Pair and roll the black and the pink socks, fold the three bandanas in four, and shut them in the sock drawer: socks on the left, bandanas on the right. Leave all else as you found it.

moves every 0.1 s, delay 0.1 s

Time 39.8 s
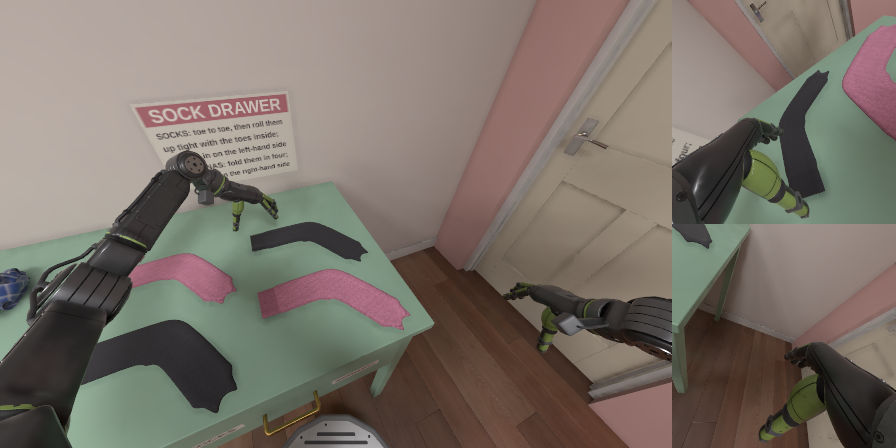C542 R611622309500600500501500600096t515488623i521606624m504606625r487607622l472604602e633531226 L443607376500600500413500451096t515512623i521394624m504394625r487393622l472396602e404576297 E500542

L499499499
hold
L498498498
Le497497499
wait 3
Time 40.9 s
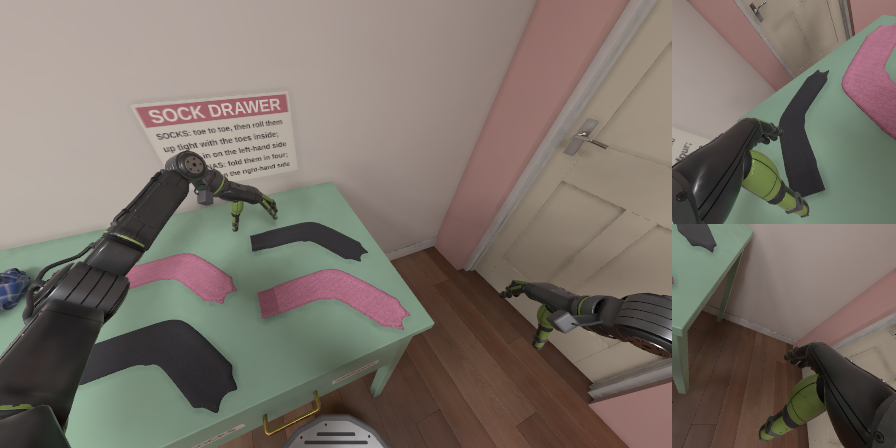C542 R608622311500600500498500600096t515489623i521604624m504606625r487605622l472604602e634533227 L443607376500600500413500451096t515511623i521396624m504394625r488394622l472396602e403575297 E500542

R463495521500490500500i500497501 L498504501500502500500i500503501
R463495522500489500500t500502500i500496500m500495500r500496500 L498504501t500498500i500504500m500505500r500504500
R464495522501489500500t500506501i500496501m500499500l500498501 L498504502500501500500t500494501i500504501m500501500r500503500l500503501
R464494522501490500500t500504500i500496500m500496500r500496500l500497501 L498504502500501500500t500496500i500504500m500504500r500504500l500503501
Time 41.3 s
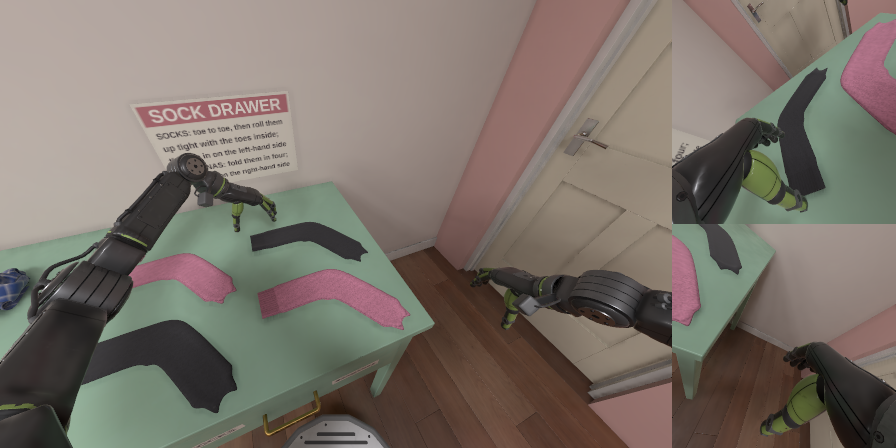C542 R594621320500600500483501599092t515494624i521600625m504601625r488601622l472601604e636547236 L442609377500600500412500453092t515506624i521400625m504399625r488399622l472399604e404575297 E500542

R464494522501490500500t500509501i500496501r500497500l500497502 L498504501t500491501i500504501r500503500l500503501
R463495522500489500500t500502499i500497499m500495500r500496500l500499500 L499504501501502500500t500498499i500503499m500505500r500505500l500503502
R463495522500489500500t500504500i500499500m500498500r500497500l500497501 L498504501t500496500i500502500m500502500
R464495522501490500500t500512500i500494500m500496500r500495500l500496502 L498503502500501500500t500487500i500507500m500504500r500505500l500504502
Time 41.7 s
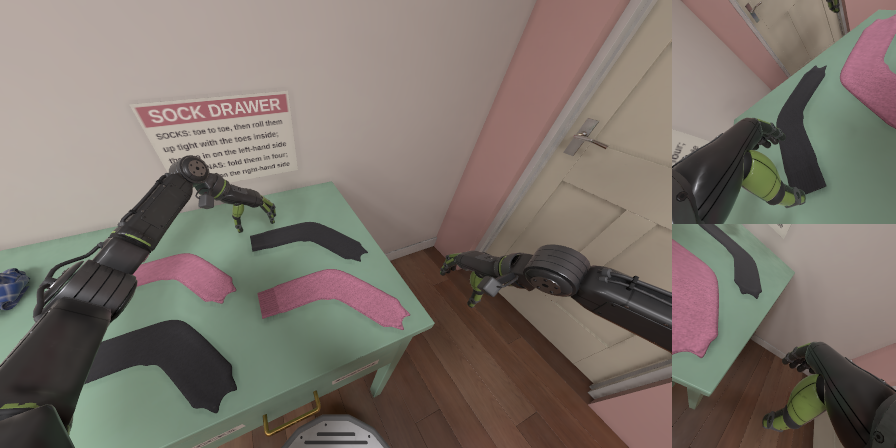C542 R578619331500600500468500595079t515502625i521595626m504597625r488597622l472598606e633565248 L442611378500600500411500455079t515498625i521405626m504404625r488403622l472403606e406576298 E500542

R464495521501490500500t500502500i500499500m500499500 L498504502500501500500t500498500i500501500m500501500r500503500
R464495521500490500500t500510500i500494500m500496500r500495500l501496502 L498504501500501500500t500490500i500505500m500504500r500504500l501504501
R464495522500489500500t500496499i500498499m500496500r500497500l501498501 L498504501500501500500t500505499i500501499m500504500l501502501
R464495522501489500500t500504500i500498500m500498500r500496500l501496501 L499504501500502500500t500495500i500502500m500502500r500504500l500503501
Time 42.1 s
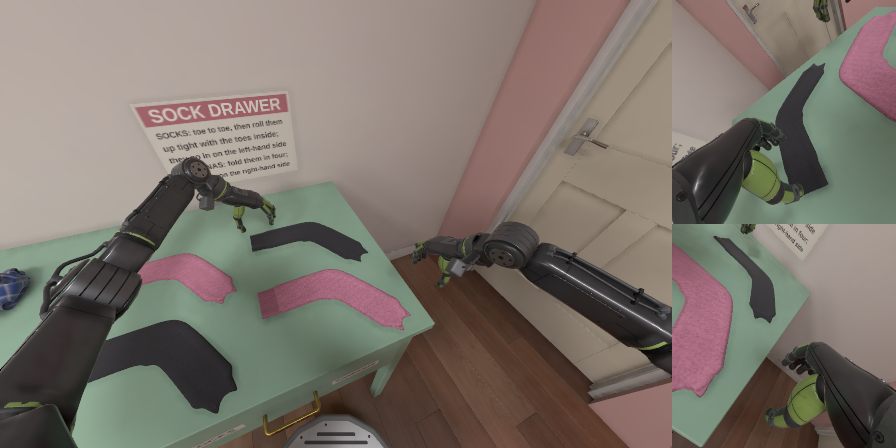C542 R562617340500600500453500588070t515507625i521592626m504594625r488592622l472594608e625578264 L441613379500600500410500456070t515492625i521409626m504406625r488408621l472407608e407576298 E500542

R463495521501490500500t501515499i500493500m500495500l500497501e475509534 L499504501t500503500i500502500m500504500
R464495521500490500500t500501500i500496500m500495500r500496500l500495501 L499504501500501500500t500494500i500503500m500502500r500504500l500504501
R464495521500490500500m500495500 L498503501500501500500t501484499i500509500m500505500r500503500
R464496521501490501500t499499500i500499500m500498500r500495500l500496500 L499503501500501500500t500498500i500504500m500505500r500505500l500505500
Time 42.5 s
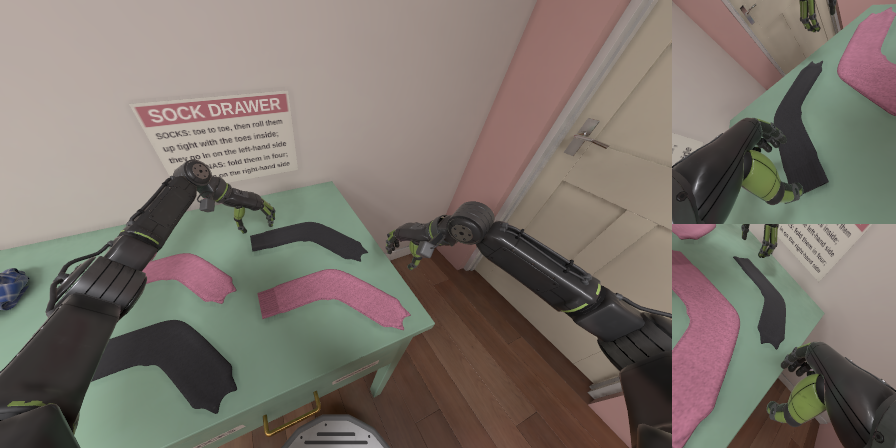C542 R546615350500600499439501580054t516517625i521585626m504588625r488588622l473589609e613582279 L441616380500600500409500458064t515491625i521412626m504411625r488412621l472411609e409576299 E500542

R464499521501490501500t500499500i500498500m500496500 L499504501501501500500i500503500m500505500
R465503521501490500500t500503500i500495500m500495500r500495500l500495500 L499506500501502500500t499501500i500501500m500501500r500506500l500505500
R466509521501492500500m500495500r500496500 L499509500t500490499i500505500m500501500
R467514520501493500500t500504500i500495500m500495500r500495500l500495500 L500512501t500497500m500505500r500505500l500505500
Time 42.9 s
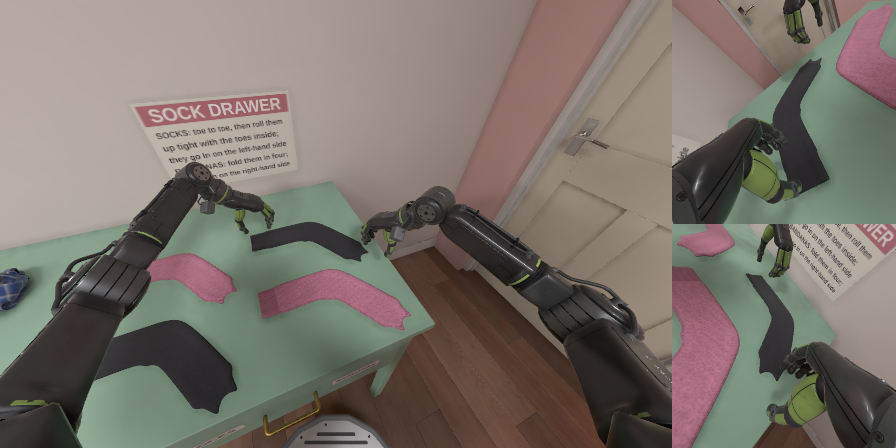C542 R531616360500600500428500569055t515513625i521583625m504583625r488583622l473584609e600584291 L440618381500600500408500460055t515487625i521418626m504416625r488417622l472416609e410576300 E500542

R468517519501494500500i500495500m500495500r500496500l500496500 L500513501500501500500t500499500i500505500r500504500
R470517518501495501500t500504500i500498500m500499500r500496500l500496500 L500512500t500502500i500504500m500505500r500504500l500504500
R477514513500496500500t501515498i500492499m500496499l500498500 L500509499m500505500
R486509508501497500500t500505500i500497500m500498500 L500506499t500496500i500503500m500501500
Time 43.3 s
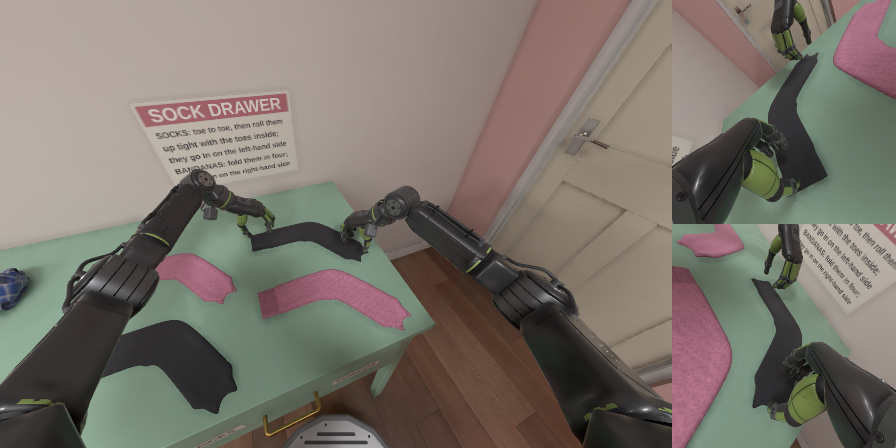C542 R517623369500600500421500562046t515517625i521577625m504578625r488577622l473579609e585586299 L440624381500600500408500461045t515482625i521423626m504421625r488423622l472421609e413577301 E500542

R494504503t501514497i500491499m500494499 Lt500490498i500505499m500502499
Rt499493500i500502500m500499500 L501499498t500501500i501500500m500502500
Lt500503500i500498500
hold
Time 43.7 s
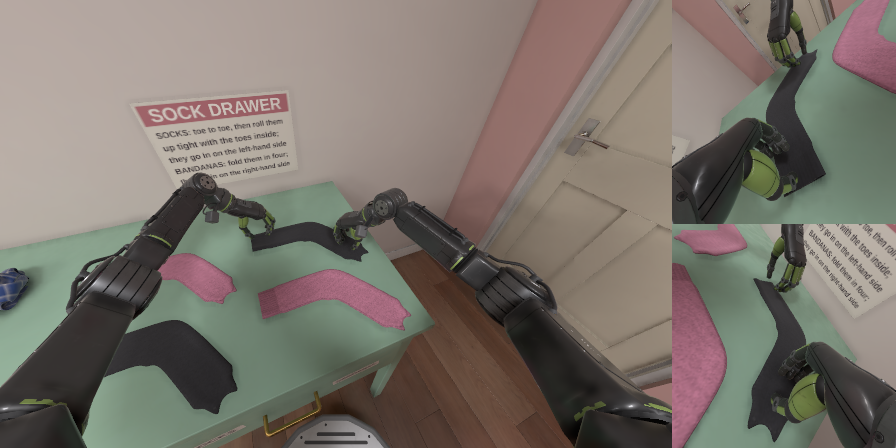C542 R513626372500600500420500560029t516528623i521570625m504574625r488576622l473578609e580586301 L440626382500600500408500461035t515476624i521428625m504424625r488424622l472422609e414577301 E500542

Rt500496501 Li500499500
hold
R501498499 L502498498
R501497498
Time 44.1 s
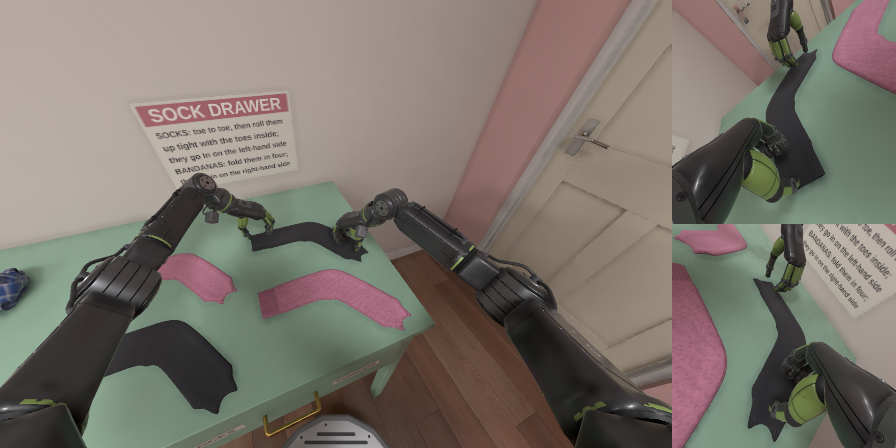C542 R513626372500600500420500560042t515518624i521575625m504575625r488576622l473578609e580586300 L440626382500600500408500461041t515481624i521425625m504425625r488424622l472422609e413577301 E500542

L502498498
hold
hold
hold
R501502499 L500501499
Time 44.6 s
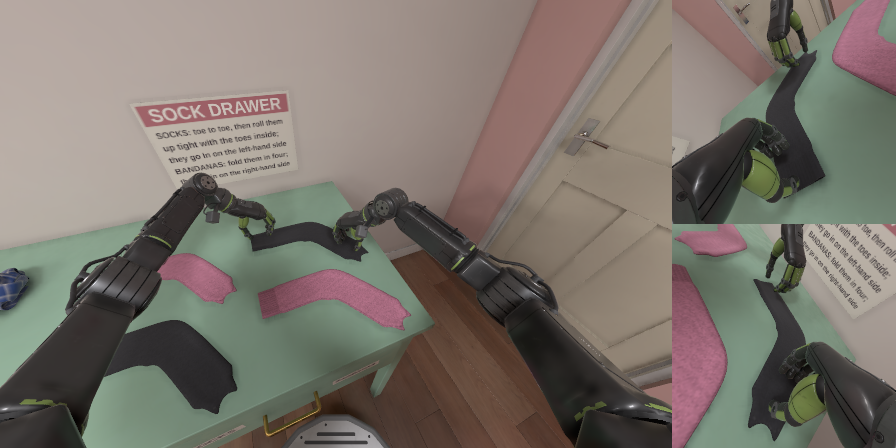C542 R513625372500600500420500560042t515518624i521575625m504575625r488576622l473578609e580586301 L440626381500600500408500461041t515481624i521425625m504425625r488424622l472422609e413578300 E500542

R501507499 L500504499
R501508499 L501506499
R500505499 L501504498
R500502499 L501502498
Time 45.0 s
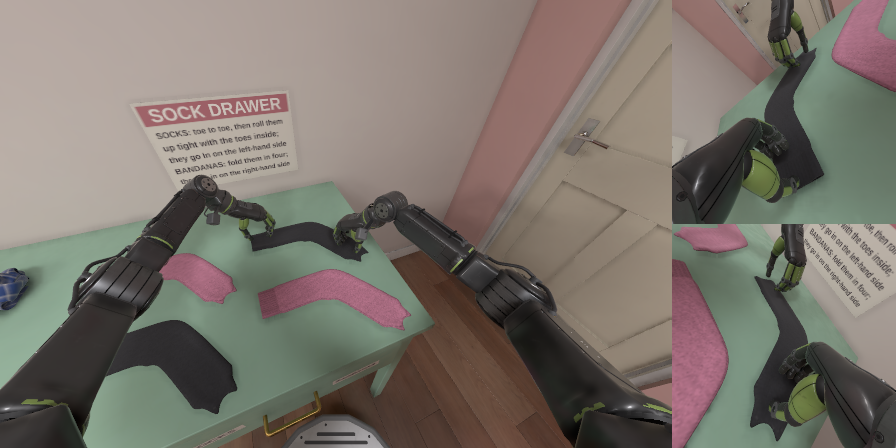C542 R513628372500600500420500560042t515518624i521575625m504575625r488576622l473578609e580587300 L440628382500600500408500461041t515481624i521425625m504425625r488424622l472422609e414578301 E500542

R501502499 L501501499
R501502499 L501501499
R501502499 L501501499
R500501499 L501501498
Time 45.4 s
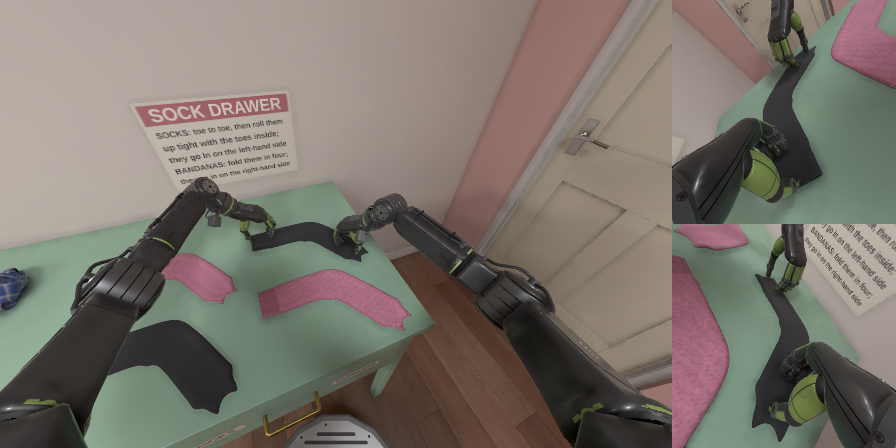C542 R513630372500600500420500560042t515518624i521575625m504575625r488576622l473578609e580588300 L440629382500600500408500461041t515481624i521425625m504425625r488424622l472422609e414579301 E500542

R500502499 L501501498
R501502498 L501501498
R501502498 L501502499
L501501499
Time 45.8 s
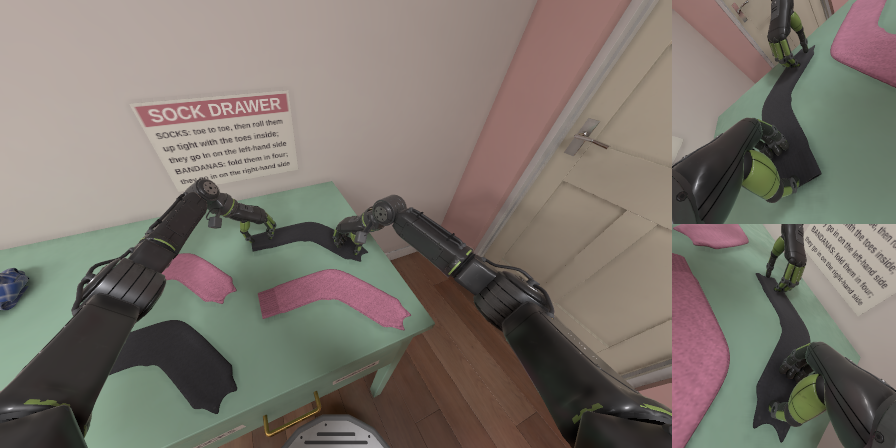C542 R513630372500600501420500560042t515518624i521575625m504575625r488576622l473578609e580588300 L440630381500600500408500461041t515481624i521425625m504425625r488424622l472422609e415579301 E500542

R501502499m500500501
hold
hold
Ri500501501 L500500499
L500501499
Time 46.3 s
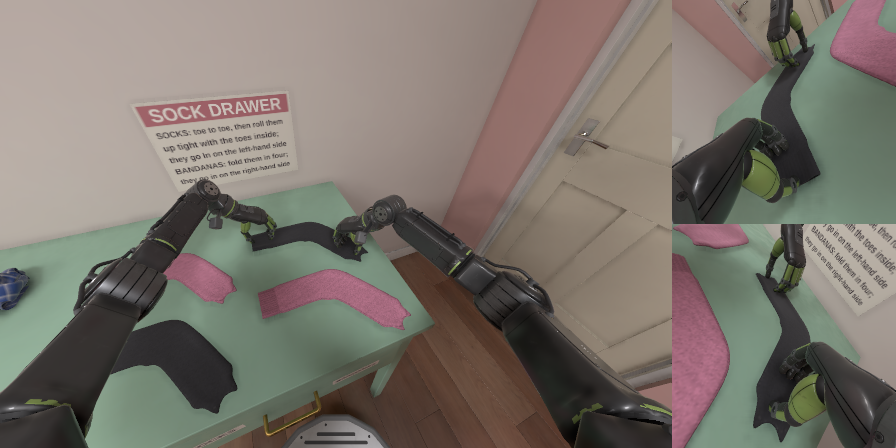C542 R513630372500600501420500560042t515518624i521575625m504575625r488576622l473578609e580588300 L440631382500600500408500461041t515481624i521425625m504425625r488424622l472422609e415579301 E500542

R501503498m499501500 L501501499
L501502498t500501500
Ri501501500
hold
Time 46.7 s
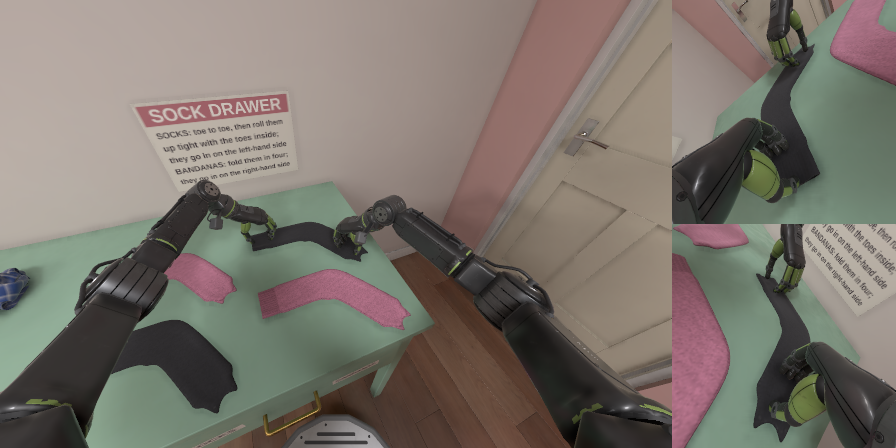C542 R513630372500600501420499560042t515518624i521575626m504575625r488576622l473578609e579588300 L440631382500600500408500461041t515481624i521425625m504425625r488424622l472422609e415579301 E500542

Rt501500500
L500502499m499499500
hold
Rm500501501
hold
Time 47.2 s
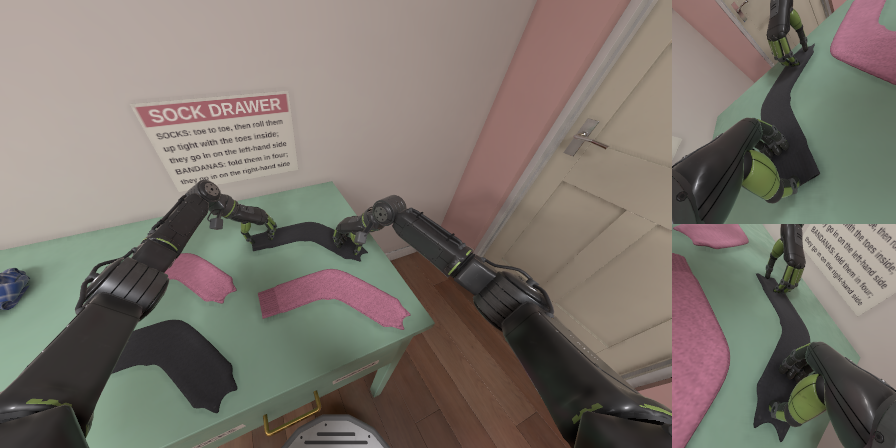C542 R513630372500600501420499560042t515518624i521575626m504575626r488576622l473578609e579588300 L440631382500600500408500461042t515481624i521425625m503425625r488424622l472422609e415579302 E500542

Lt499500501i499499500
Rm501501500
Rt501504500i500497500m500499500r500493500l500493500 Lt500496500i500503500m501501500r500506500l500506500
Rt501512498i499493499m500496499 Lt501485497i500509499m501504499
Rt502520496i499489498m500494499 Lt502475493i500514497m501507498r500506500l500506500
Rt501519496i499489498m500493499r500497500l500497500 Lt502479495m500507499r500504500l500504500
Rt501518495i500489498m500493499r500496500l500497500 Lt501485495i500510498m500507499r500504500l500504500
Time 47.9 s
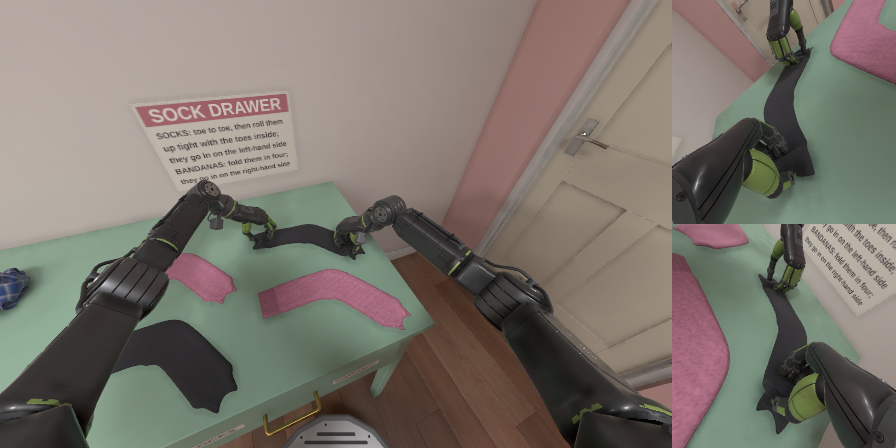C542 R513631372500600501420499560028t516528623i521569625m504572625r488569622l473571609e579588300 L440632382500600500408500461024t516469622i521432624m504428624r488430622l472428609e416579301 E500542

Rt500508498r500495500l500495500 Lt500497500i500505500r500505500l500505500
Rt500500501i500497500m500496500r500495500l500495500 L500501497t499504502i500501501m500502501r500505500l500505500
Rt499494503r500495500l500495500 Lt499507503i500499501m500501501r500504500l500504500
R502502499t499492503i500501501m500499501r500496500l500496500 Lt499507503r500504500l500504500
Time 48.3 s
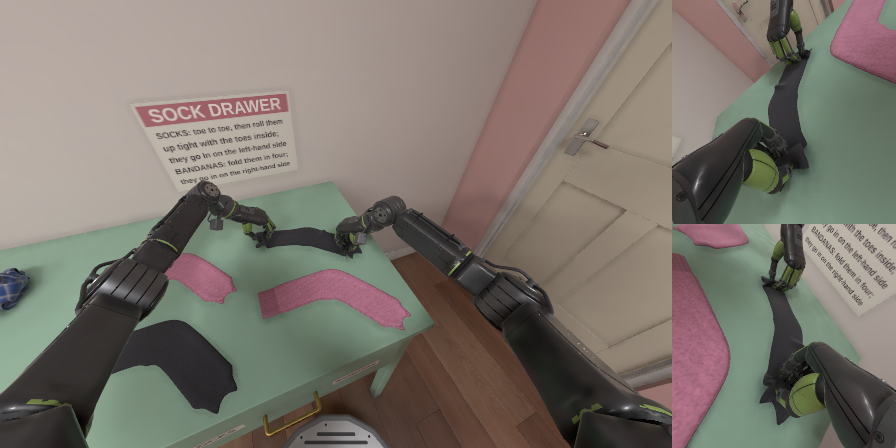C542 R512631372500600501420499560006t516542620i521561624m504565624r488564622l472566609e580588300 L440632382500600501408501461007t516459620i521440623m504435624r488436622l472434609e415579301 E500542

R502503499t499493502m500499501r500496500l500496500 L500502498t499506503i500498501
Rt500494502 Lt499506502m500500501
Ri500502501 Li500498501r500501500
Rt500496502m500500501 Lt500505501i500498501
Rt500495502i500504501m500502501r500504500l500504500 Lt500506501i500496501m500499501r500497500l500497500
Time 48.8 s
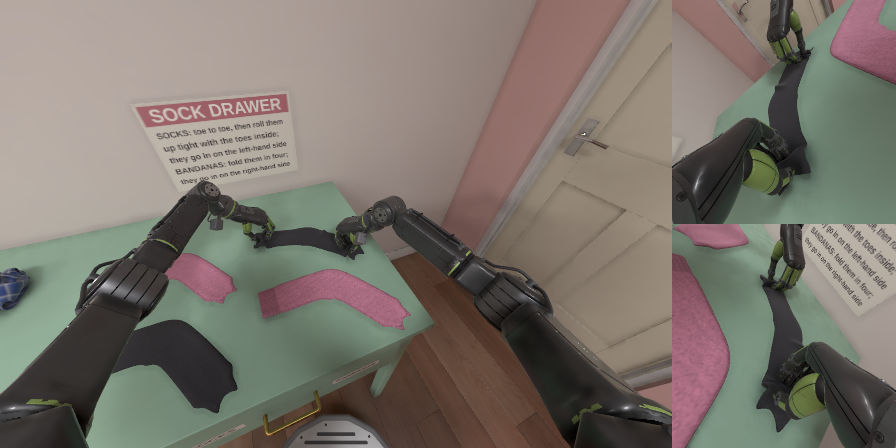C542 R512631372499600501420499560013t515535623i521561624m504564624r488560622l472561609e579588300 L440632382500600501408501461013t515465623i521439624m504435624r488439622l472437609e415579301 E500542

Rt499492502i500505501m500503501r500507500l500507500 Lt500507501i500495501m500498500r500494500l500494500
Ri500505501m500504501r500508500l500508500 Li500494501m500497500r500493500l500493500
Rt499491501i501505501 Lt500506502i501495501m500497501
Rt500491500m500503500 Lt500506501i501495501
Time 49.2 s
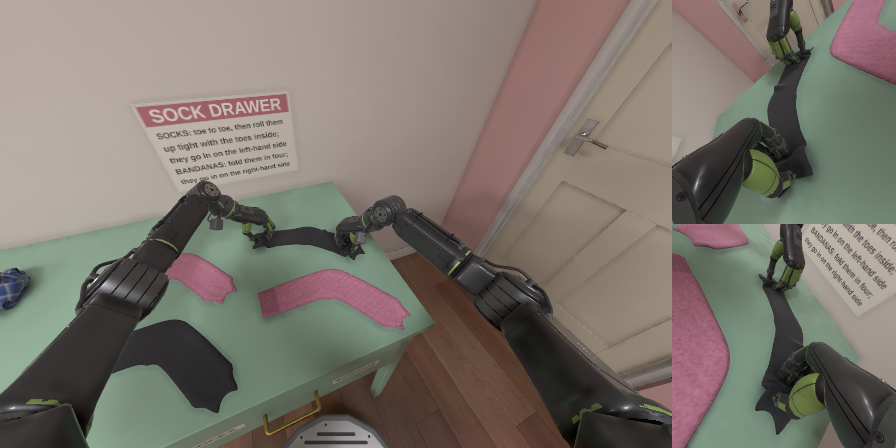C542 R512631372500600501420499560018t515532624i520564625m504565625r488565622l472567609e579588300 L440632382500600501408501461020t515470623i520436625m504434624r488435622l472432609e416579302 E500542

R502504498t500491501i501504500 Lt500506501i501495501
R502503498m500502500 L500502498t500506501m499499501
Rt500503500i500498500m500499500r500493500l500494500 Lt500498500i499500500m499500500r500505500l500506500
Rt501514497i499492498m500496499 Lt501486497i499506499m500503499
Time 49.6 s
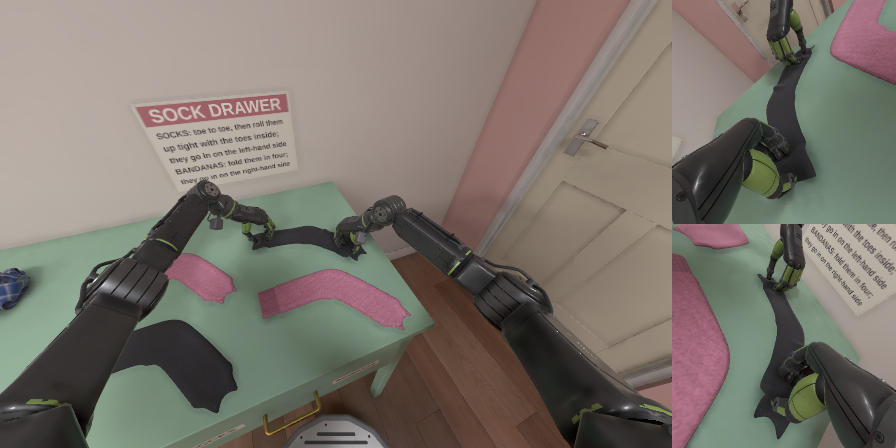C542 R513631372500600501420499560027t515526624i521567625m504568625r488568622l472570609e579588300 L440632382500600501408500461026t515474624i521433625m504433625r488432622l472430609e415579301 E500542

Rt503525492i499486496m500493498 Lt502476493i499512497m500506498
Rt503528489i499485495m500492497 Lt503475491i500513496m501507498
Rt503521491i500488496m500493498l500498500 Lt503478491i500513496m500507498r500502500l501501500
Ri500490497r500499500 Lt502486494m500505499r500503500l501502500
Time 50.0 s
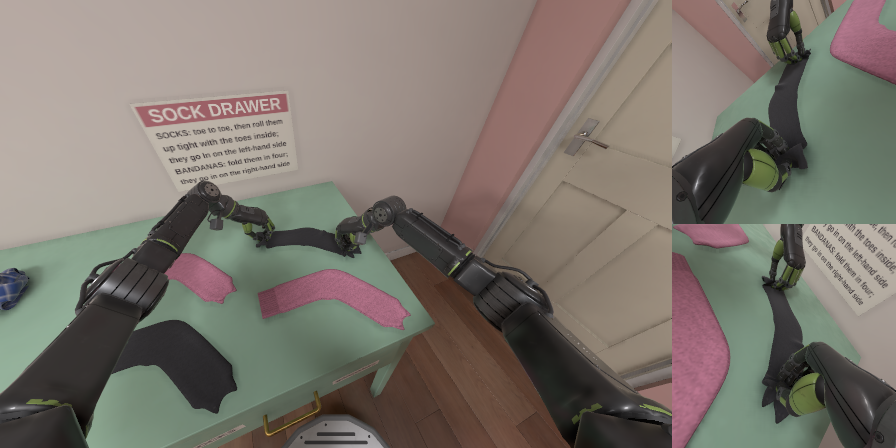C542 R513631372500600501420499560000t516545619i520558623m504561623r488561622l472564609e579588300 L440632382500600500408500461000t516455619i521440623m504438623r488437622l472436609e415579301 E500542

R501502498t501513494r500498500l500497500 L500501498t501489495r500503500l500503500
Rt501510496i499490497m500498500r500497500l501497500 L500502498t501492497i499509498r500504500l500503500
R501503499t500506499i500493499m500499501r500497500l501497500 Lt500497499i500507498m500501500l500503500
Rt500501500i500495499m500500501r500497500 Lt500501501i500505499m500500501
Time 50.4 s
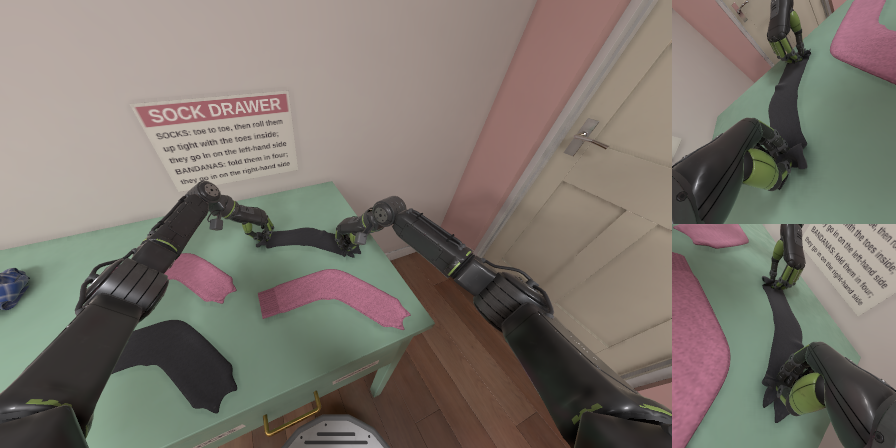C542 R513631372500600501420499560000t517545620i521558623m504558623r488559622l472560609e579588300 L440632382501600501408501461000t516454620i521440624m504441623r488441622l472439609e415579301 E500542

Rt500506498i500492498m500499500l500498500 Lt500496499i500507498m500501500r500502500l500502500
Rt500506498i499493498m500498500r500497500l500498500 Lm500501500
Rt501514494i499489496m500496499 Lt502487494i499511497m500504499
Rt502520490i499486494m500495498 Lt503480490i499515495m500506498
R502503498t502521489i499485494m500495498l500499500 Lr500501500l500501500
Lt503479489i499516494m501505498
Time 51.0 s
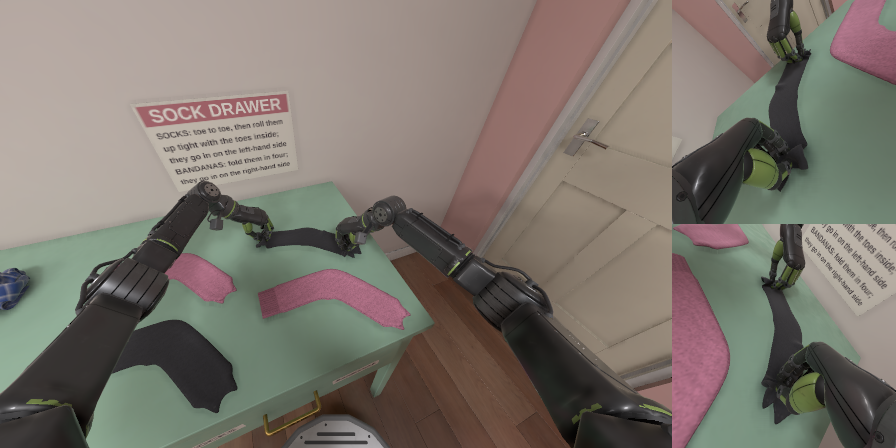C542 R512631372499600501420499560000t516545621i520557624m504556623r488555622l473557609e579588300 L440632382501600501408501461000t516455621i521441625m504443623r488444622l472442609e415579301 E500542

Ri500484494r500499500l500499500 Lt503479489m501505498r500502500l500502500
Rt503521489m501496499l500499500 Lt503478489i500517494m501506498
Ri500483494r500498500l500499500
Rt503522489m500495498l500498500 Li500518493r500501500l500501500
Ri499483493 L500502498t502478488m500507497r500501500l500501500
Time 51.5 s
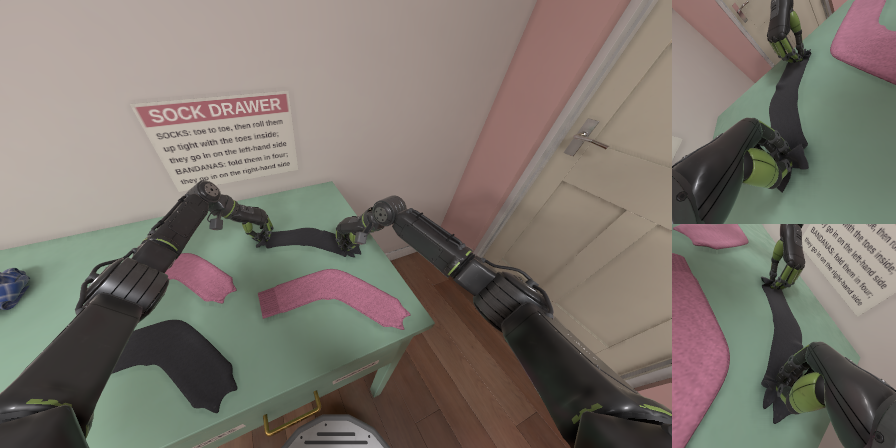C542 R512631372499600501420499560000t516545621i520557625m505555623r488554622l473556609e579588300 L440632382501600501408501461000t517454621i522441625m505444624r488446622l472444609e415579301 E500542

Rm500495498r500498500
R502504499t503523488i500482493l500499500 Lr500501500l500501500
Lt502477488
Rm500495498
Rm500495498l500499500 Li498518493
R501502498t502524488m500495498 L501500498
R500497498 L501496498i497519493r500501500l500501500
R499489497t502524487i498482492m501495498r500499500 L502488497
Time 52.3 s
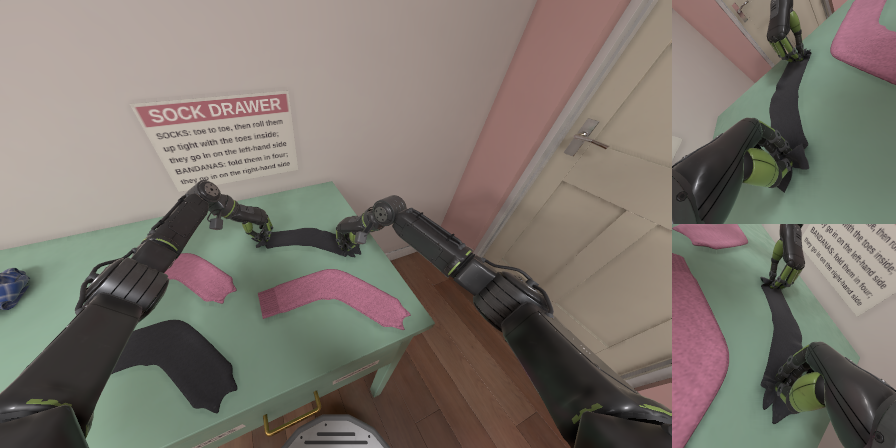C542 R513631372499600501420499560000t517545621i522556625m504553623r488552622l472553609e579588300 L440632382501600501408501461000t517454621i523441625m504445624r488447622l472445609e415579301 E500542

R499479497t502524487i497481492m501494498l500499500 L503478496
R499473495500500500500t502524487r500498500 L504472494t503477488i500520492m500507498
R499473491 L503472490r500501500
R499475489i502480491m500492496l500499500 L503473488t503476487i499521491l501501500
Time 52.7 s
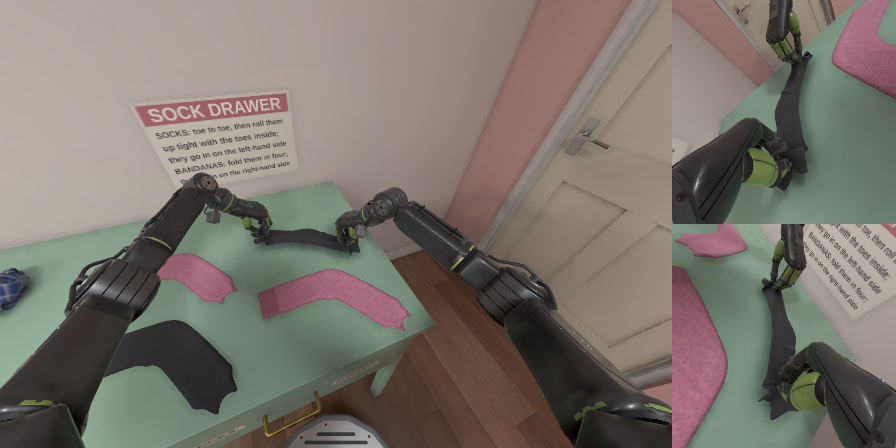C542 R512623371500600500420500560000t514550620i518557626m504555625r488551622l472552609e580586301 L441624380500600500408500461000t516453621i520441626m504445624r488448622l472446609e412578299 E500542

R500475489t503518490 L503474488m501507497r500502500
R500475489 L503474488l500502500
R499475489 L503474487i501522491l500501500
R499475489i503479491 L503474488
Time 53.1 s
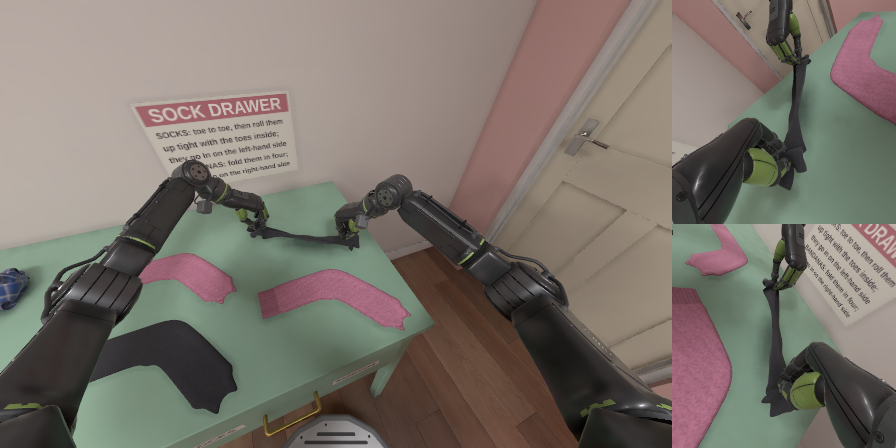C542 R511613367500600500420500560000t515551619i517557626m503553624r488550622l472552609e583583301 L442613376500600500408500461000t515452621i517439626m503446624r488450622l473447609e407577297 E500542

R500475488 L503474488
R500475488 L503474488
R500475488 L503474487
R500479490 L503478489
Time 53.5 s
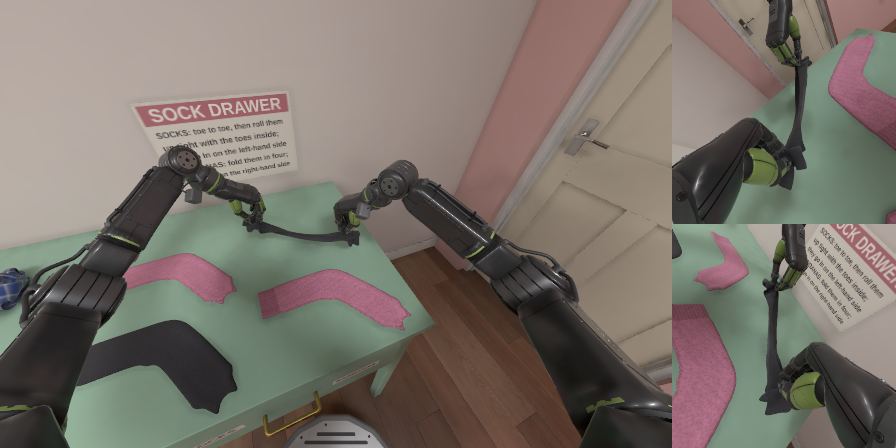C542 R511602362500600500420500560000t516551619i518557626m503552624r488549622l472551609e585579302 L443602371500600500408500461000t516452621i515439626m503447624r488450622l472448609e403575295 E500542

R500485493 L502484492
R500490496 L502490495
hold
hold
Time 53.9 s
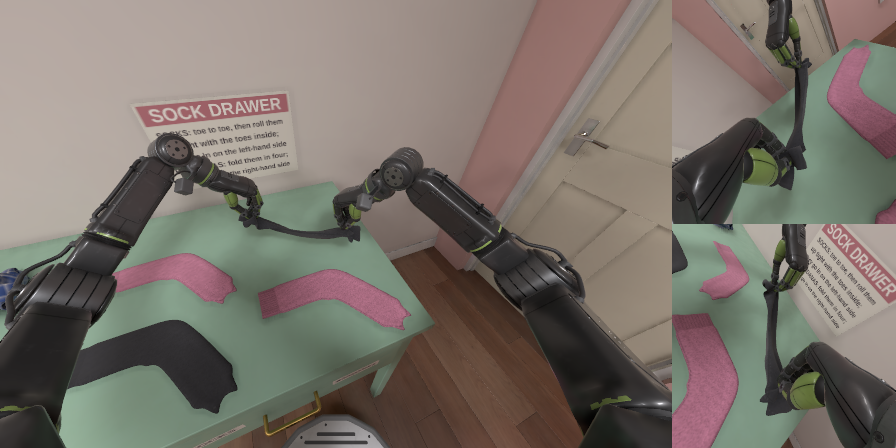C542 R510595359500600500420500560000t516551619i518557626m503552624r488549622l472551609e585576303 L444595368500600500408500461000t516452621i515439626m504447624r488450622l472448609e401573295 E500542

hold
hold
hold
hold
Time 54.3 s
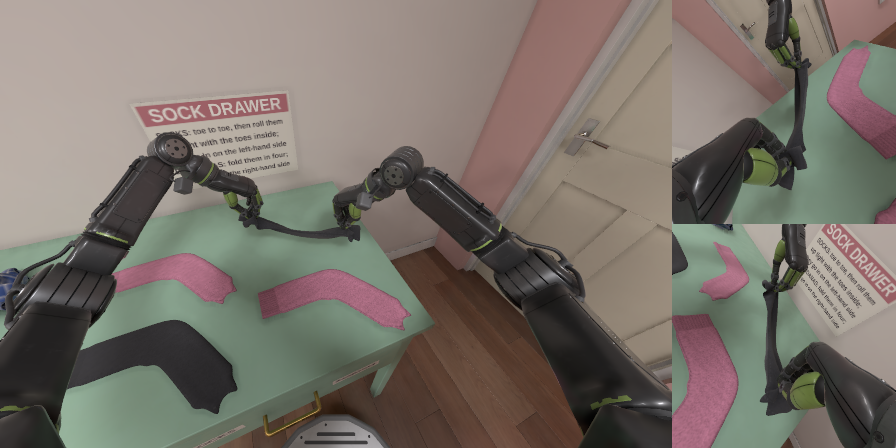C542 R510595359500600500420500560000t516551619i518557626m503552624r488549622l472551609e585576303 L444595368500600500408500461000t516452621i516439626m504446625r488450622l472448609e401573294 E500542

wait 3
B500501500
R501499498 B497504500
B491511500
B485519500
B480527500
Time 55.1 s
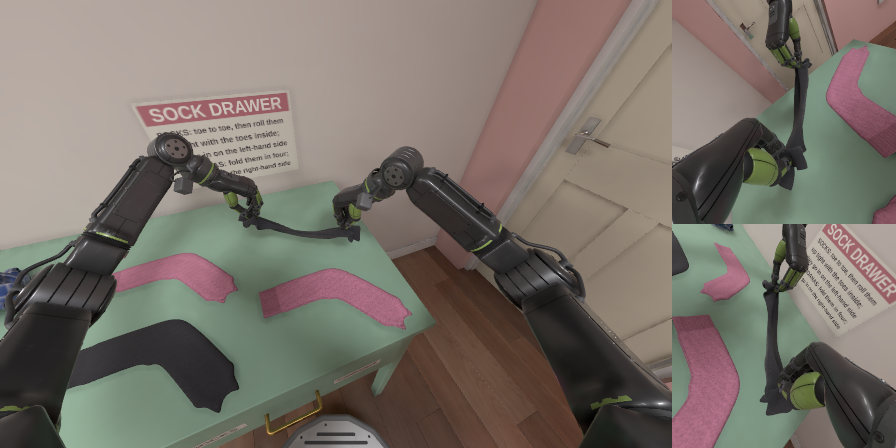C543 R510596358500600500420500560000t516551619i518557626m503552624r488549622l472551609e584576302 L443595367500600500408500461000t516452621i516439626m504446625r488450622l472448609e400573293 E500542

B475533500
B470539500
B466544501
B463548501
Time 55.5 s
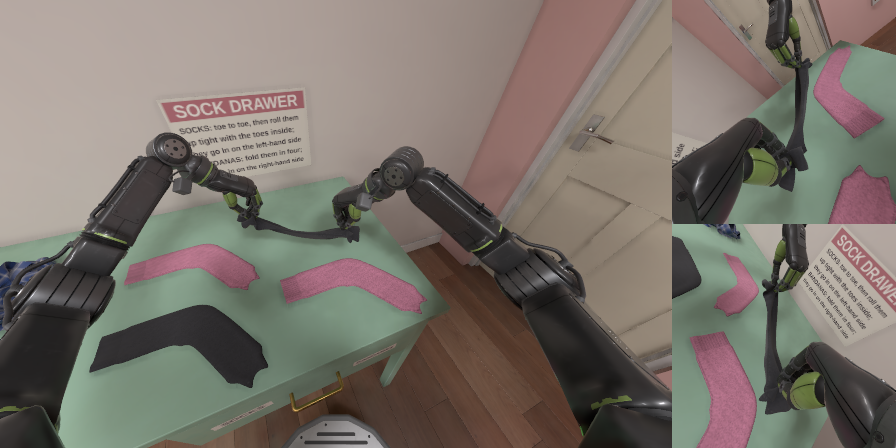C542 R510595358500600500420500560000t516551619i518557626m503552624r488549622l472551609e585576303 L443595367500600500408500461000t516452621i516439626m504446625r488450622l472448609e400573294 E500542

B461551500
B460553500
B459554501
B459554501
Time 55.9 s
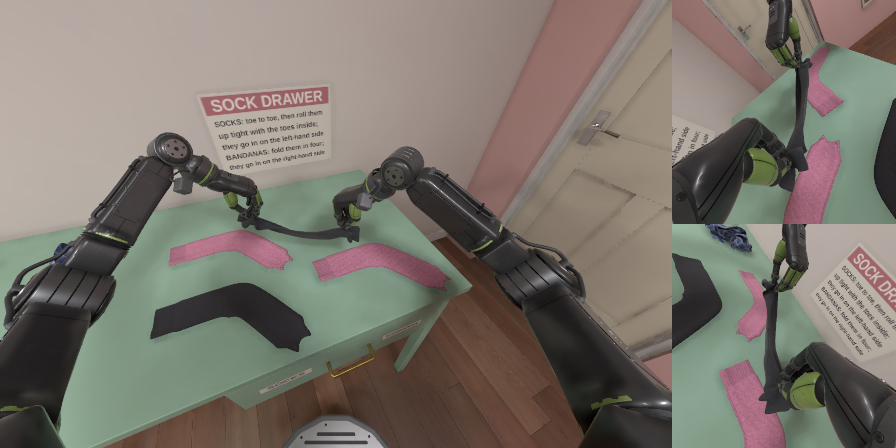C542 R510595359500600500420500560000t516551619i518557626m503552624r488549622l472551609e585576303 L444595368500600500408500461000t516452621i516439626m504446625r488450622l472448609e401573294 E500542

B459553500
B461551500
B464547500
B468542500
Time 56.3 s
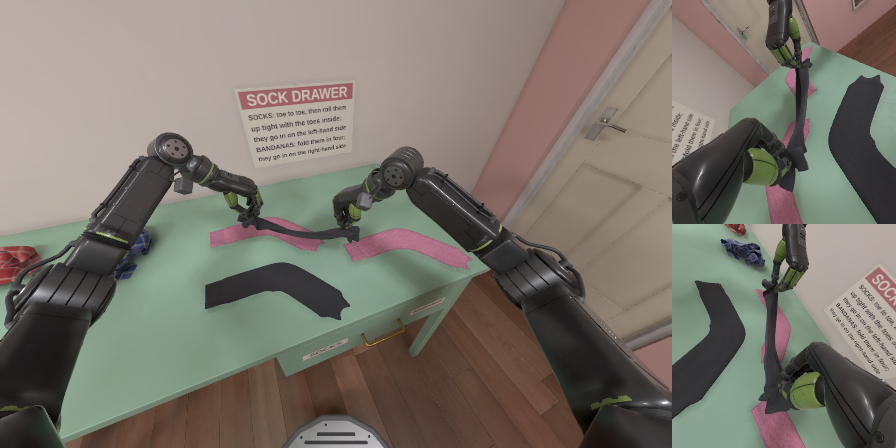C542 R510595359500600500420500560000t516551619i518557626m503552624r488549622l472551609e586576303 L444595368500600500408500461000t516452621i516439626m504446625r488450622l472448609e401573295 E500542

B472537500
B476532500
B481525501
B487517501
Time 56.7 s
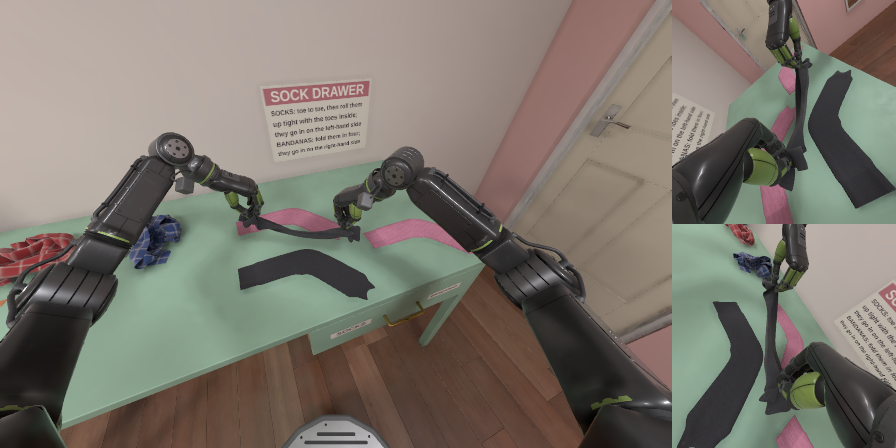C542 R511595359500600500420500560000t516551619i518557626m503552624r488549622l472551609e586576303 L444595368500600500408500461000t516452621i516439626m504446625r488450622l472448609e402573295 E500542

B492510500
hold
hold
hold
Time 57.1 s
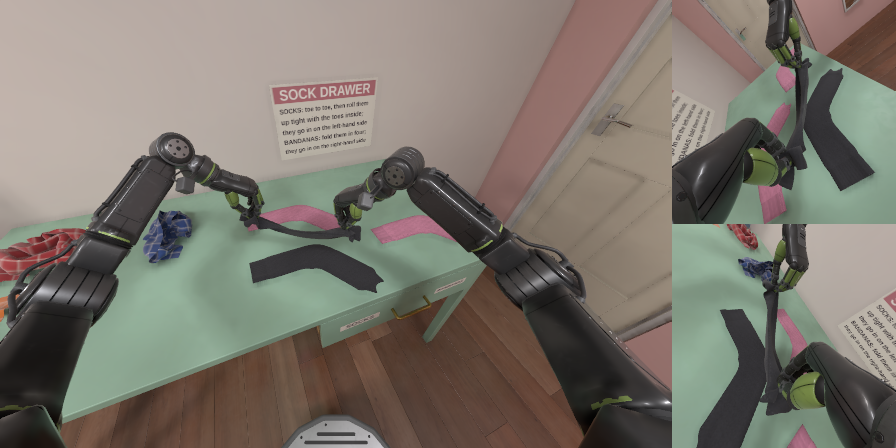C542 R511595359500600500420500560000t516551619i518557626m503552624r488549622l472551609e587576304 L445595368500600500408500461000t516452621i516439626m504446625r488450622l472448609e402573295 E500542

hold
hold
hold
hold
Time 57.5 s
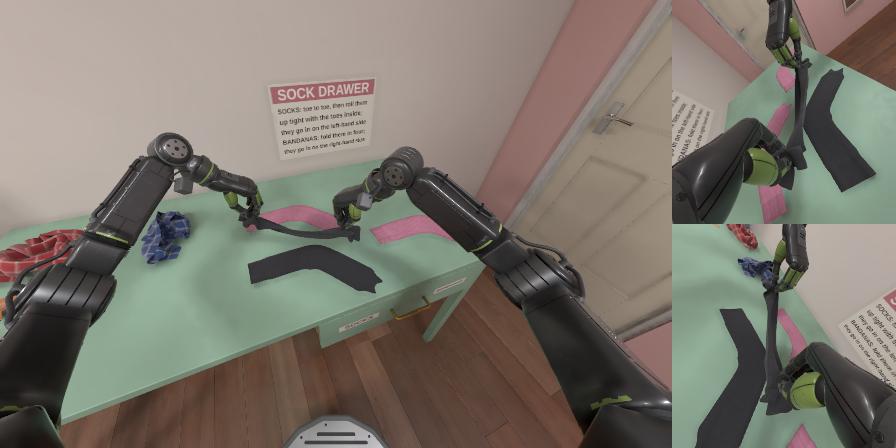C542 R510595359500600500420500560000t516551619i518557626m503552624r488549622l472551609e585576303 L444595368500600500408500461000t516452621i516439626m504446625r488450622l472448609e401573294 E500542

hold
hold
hold
hold
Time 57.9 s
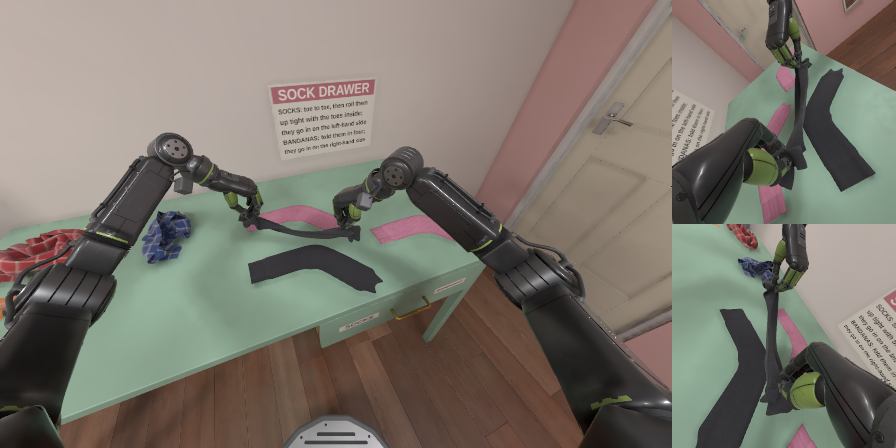C542 R510595359500600500420500560000t516551619i518557626m503552624r488549622l472551609e585576303 L444595368500600500408500461000t516452621i516439626m504446625r488450622l472448609e401573294 E500542

R502501499 L503501498
R504505499 L505505498
R507510500 L509510498
R509513501 L512514498
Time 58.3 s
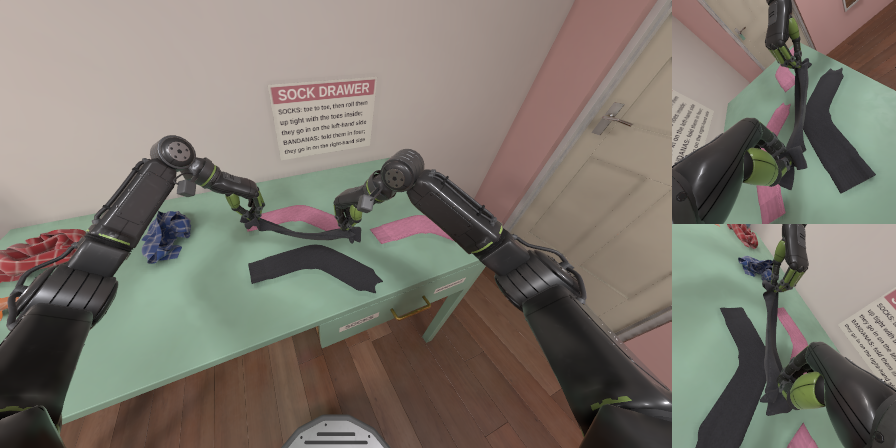C542 R511597359500600500420500560000t516551619i518557626m503552624r488549622l472551609e586577303 L445596368500600500408500461000t516452621i516439626m504446625r488450622l472448609e401574294 E500542

R509514501 L513515498
R509514501500499500500 L513515497
R508514500 L512515497
R508514499 L511516496
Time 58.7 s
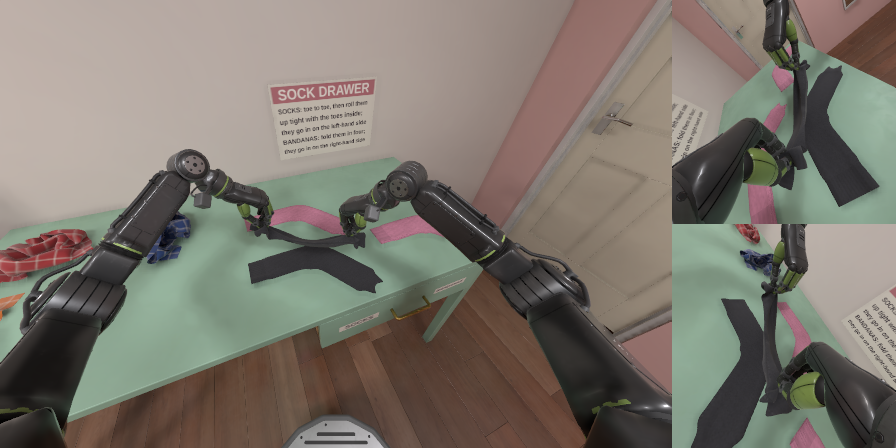C542 R515604360500600500419500559000t516551619i518557626m503552624r488549622l472551609e588580300 L450604367500600500408500461000t516452621i516439626m504446625r488450622l472448609e402578294 E500542

R506515495 L509516493
R504515492 L506516491
R502515489 L502515489
R500515487 L500515487
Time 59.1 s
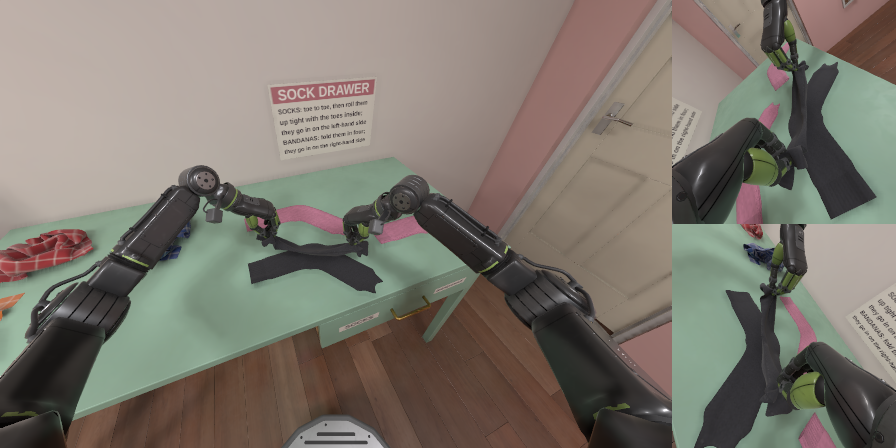C542 R517611358500600500419500559000t516551619i518557626m503552624r488549622l472551609e591584297 L453612364500600500408500461000t516452621i516439626m504446625r488450622l472448609e403582292 E500542

R499515487 L499515486
R499516487 L500515487
R500516488 L499516488
R500517489 L499517489
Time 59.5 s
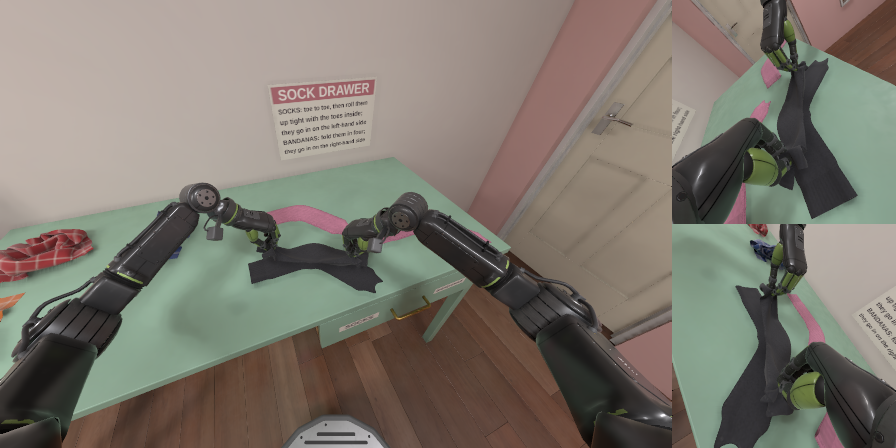C542 R516618353500600500419500559000t516551619i518557626m503552624r488549622l472551609e593588294 L453619359500600500408500461000t516452621i516439626m504446625r488450622l472448609e400586287 E500542

R500517490 L500518490
R499517491 L500517491
R500513492 L500512493
R500508494 L500507495
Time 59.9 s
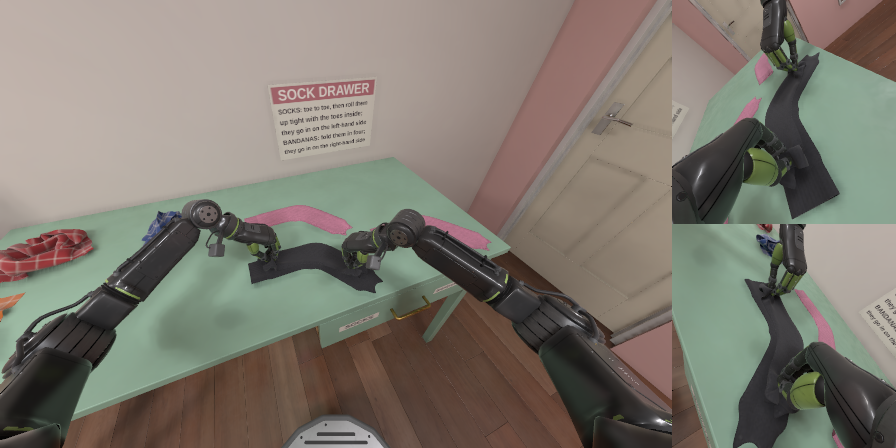C542 R516626349500600500419500559000t516551619i518557626m503552624r488549622l472551609e594592290 L453627355500600500408500461000t516452621i516439626m504446625r488450622l472448609e398590282 E500542

L500503497
hold
hold
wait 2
R501497499499500499500
